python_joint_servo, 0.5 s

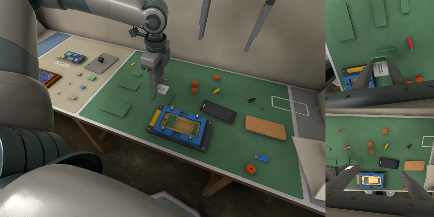R joints 115 1 -91 72 114 -97 72, 596 92 279, 0 0 -100, 0 -100 0, 128. L joints 115 52 -116 123 99 -77 -18, 504 276 84, 1 1 -100, 100 9 1, 45. Torso joints 577. Base. Camera 121 39 513, 54 30 -79, 48 -88 0
right.servo_j([2.002, 0.024, -1.596, 1.264, 1.985, -1.684, 1.259])
right.gripper.move(0.128)
left.servo_j([2.005, 0.909, -2.032, 2.147, 1.720, -1.344, -0.318])
left.gripper.move(0.045)
torso.move(0.577)
base.move(0.000, 0.000, 0.000)

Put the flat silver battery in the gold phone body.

left.servo_j([1.990, 0.638, -1.974, 2.329, 1.721, -1.243, 0.142])
left.gripper.move(0.042)
